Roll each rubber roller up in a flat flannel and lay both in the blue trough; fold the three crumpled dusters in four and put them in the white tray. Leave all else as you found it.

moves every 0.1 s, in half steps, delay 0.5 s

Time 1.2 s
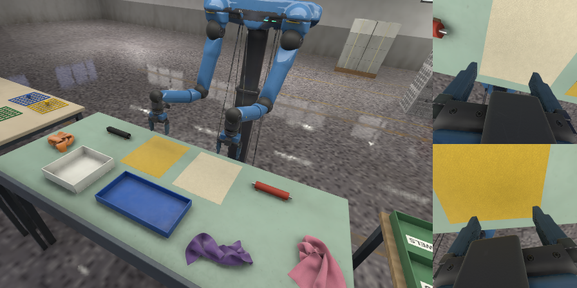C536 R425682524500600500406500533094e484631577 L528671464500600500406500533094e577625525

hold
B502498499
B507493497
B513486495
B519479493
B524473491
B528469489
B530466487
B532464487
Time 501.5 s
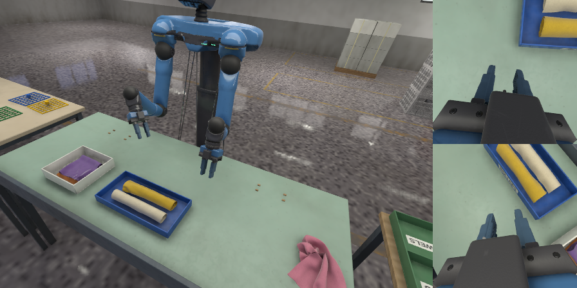C536 R423657469535576446425489435035e418662561 L505669420488591461415510551034e519661509

B500562500
B500561500
B500560500
B500558500
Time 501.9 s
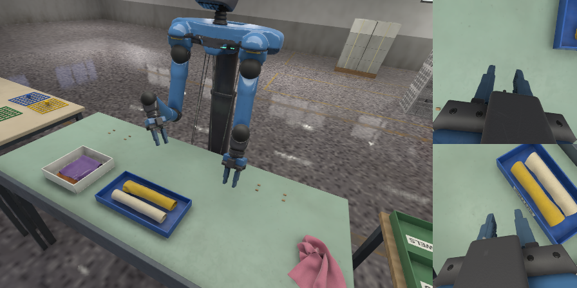C536 R445657458535576446425489435035e443662549 L527669409488591461415510551034e544661497

B501556499
B501553499
B500550500
B499547500
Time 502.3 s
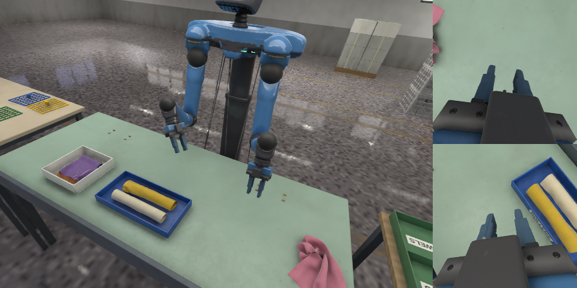C536 R473657445535577446425489435035e468662537 L555669396488591461415510551034e569661485

B500544500
B500540500
B500537500
B500533500
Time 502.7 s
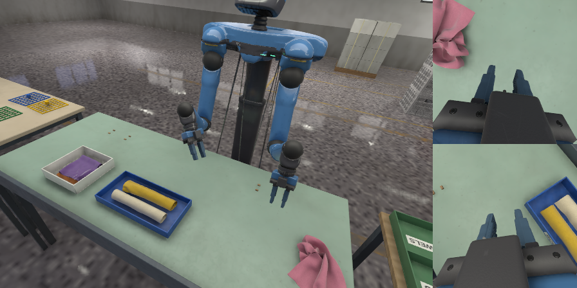C536 R495657434535577446424489435035e491662526 L577669385488591461415510551034e592661474

B500528500
B500524500
B500520500
B500515500
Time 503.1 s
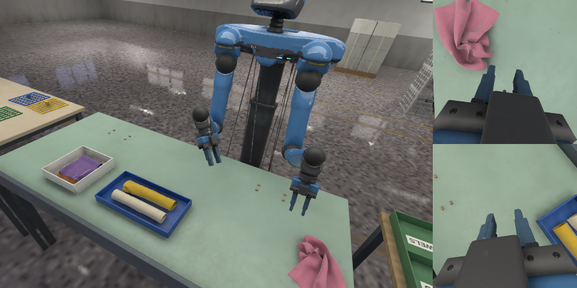C536 R513656427535577446424489435035e509662518 L594669377488591461415510551034e610661466

B500511500
B500506500
hold
hold
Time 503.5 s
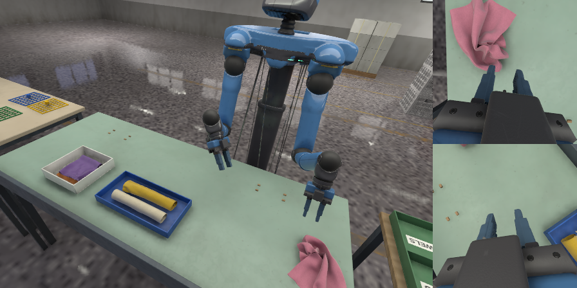C536 R522657422535577446424489435035e521662512 L604669372488591461415510551034e622661460

hold
B500501507
B500503520
B500504535
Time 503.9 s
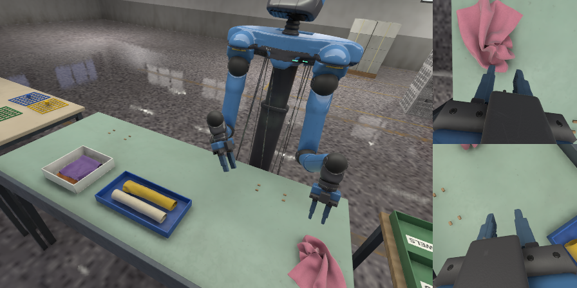C536 R527657419535577446424489435035e525662510 L609669370488591461415510551034e626661458

B500505549
B500507560
B500507565
B500507566
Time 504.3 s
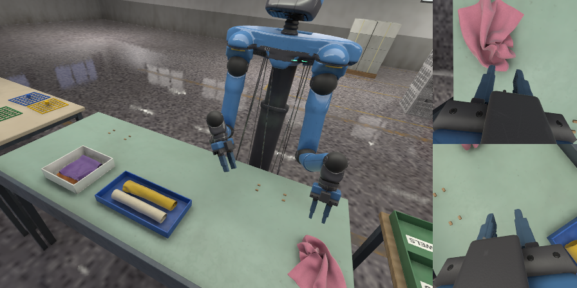C536 R527657419536576446425489435035e525662510 L610669371488591461414511550034e627661458

B500507564
B500506557
B500505546
B500504532
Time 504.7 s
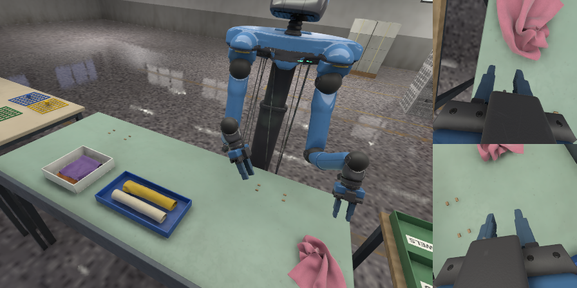C536 R550657409544576453437489423035e532662500 L640669375495591460407511535034e639661463

B500502516
hold
hold
hold
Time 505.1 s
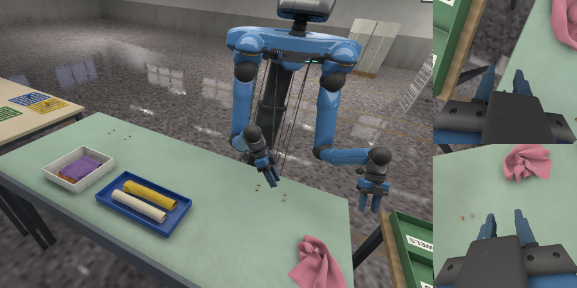C536 R577657402552577462452489413035e542662488 L671669385502591459402510518034e654661473

hold
hold
R503502501 L502502499
R500512500e500512500 L500510500e500512500
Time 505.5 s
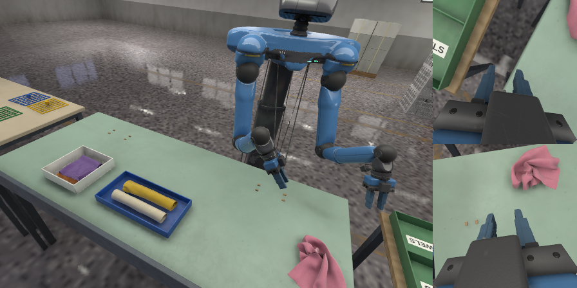C536 R583656402553577464456489411035e546662484 L678669389504591460401510513034e659661476

R498526501e499528498 L498526501e500528500
R498540501e500540500 L498542501e499540503
R500550500e499544504 L500550500e499544504
R500550500e499544504 L502550499e499544504
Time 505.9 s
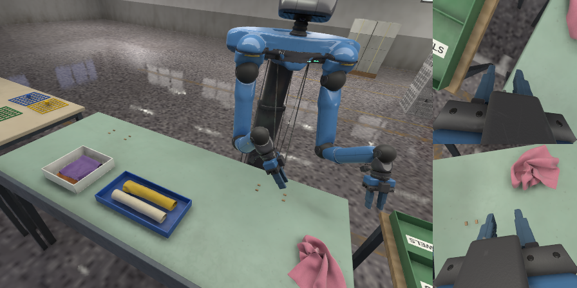C536 R583657402553576464456489411035e545662484 L678669389504591460401510513034e659661476

R500542500e500542500 L500542500e501542502
R500540500e500540500 L501540502e500542500
R500538500e500540500 L500540500e500540500
R500530500e501538496 L500532500e501538496
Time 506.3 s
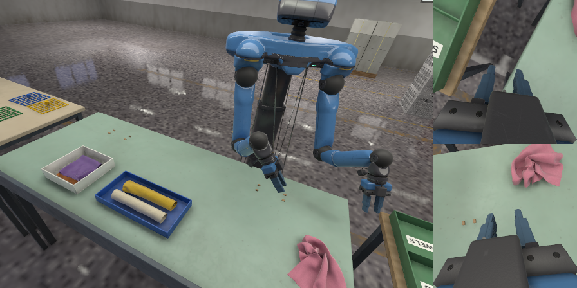C536 R582664402553577464456489411035e545668485 L677676389504591460401510513034e659666477

R500516500e501528491 L500516500e502528493
L500502500
hold
hold
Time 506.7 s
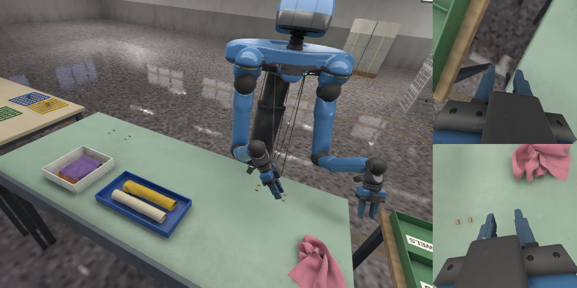C536 R583673402553576464456489411035e545677485 L677685389504591460401510513034e659675477

hold
R502508474507514502500 L480494492500506500500
R504514448512528505497 L462488481501514502497
R506516439512532505500 L457486476501516502500
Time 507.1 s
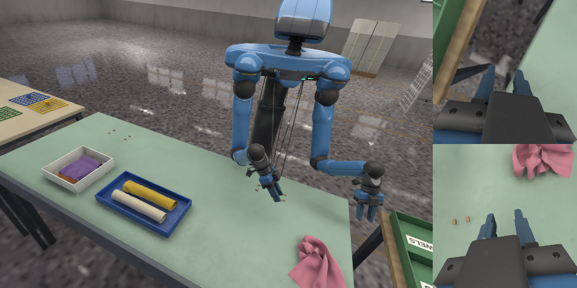C536 R583677401553576464456489411035e545683484 L677689388504591460401510513034e659681476

R506516439511534503500 L457486476501516502500
R504514442511534503500 L457484476501516502500
R504514442509534503500 L457484478501516502500
R504514442507536502500 L457484478501516502500
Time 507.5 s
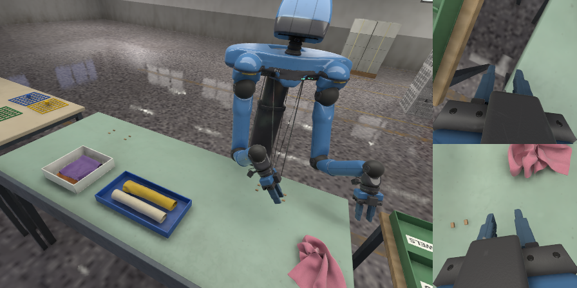C536 R583678400551578463452490413035e546682483 L676689388503591459402510515034e658681475

R504514442505536503500 L457484476499516503500
R504514440505536503500 L457484476498516501500
R504514442504534501500 L457484478498516501500
R502514442503534501500 L457484478499516503500
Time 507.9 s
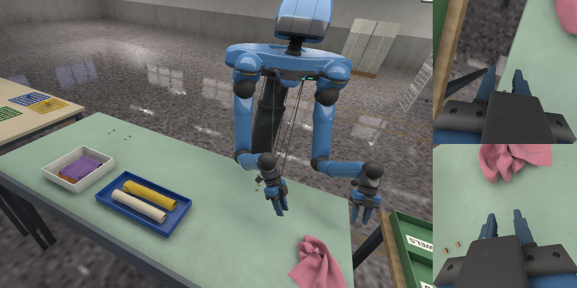C536 R584682384538583459430497429032e550679474 L665685382497592460405509529031e657679470

R504514442501536502497 L457484478499516503497
R504512442500536500500 L457484476499516503500
R504512442500536500500 L457484476499516503500
R504512442497536499500 L457484478498516501500
